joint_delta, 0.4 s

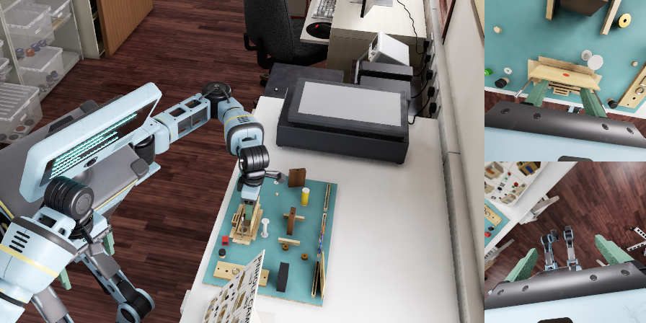R joints 140 31 -59 119 -55 115 -80, 340 -133 333, 0 0 -100, 0 -100 0, 110. L joints 117 92 -85 126 -90 89 -120, 365 434 79, -2 -1 -100, 43 -90 0, 60. Torso joints 302. Base. Camera 1047 -508 1257, -46 61 -65, 79 62 1

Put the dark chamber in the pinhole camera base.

R500500500500499500499500 L533463558478550577518500 B500500500
